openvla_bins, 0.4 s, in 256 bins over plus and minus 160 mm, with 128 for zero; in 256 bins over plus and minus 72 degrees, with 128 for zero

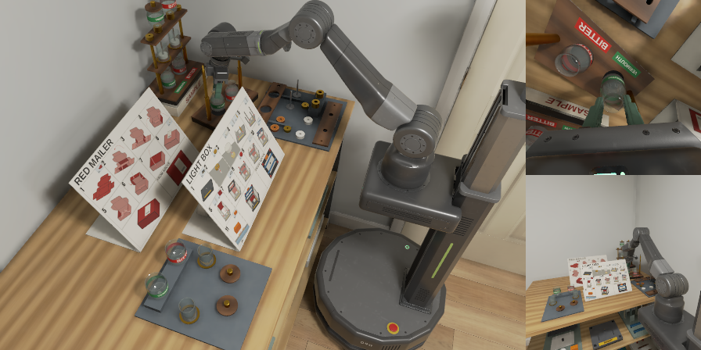R -168 -305 1638, -16 67 73, 21 74 -64, 34. Base. Camera 1165, 0 -65 -76

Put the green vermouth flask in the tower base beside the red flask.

128 132 132 128 128 128 3 128 128 128
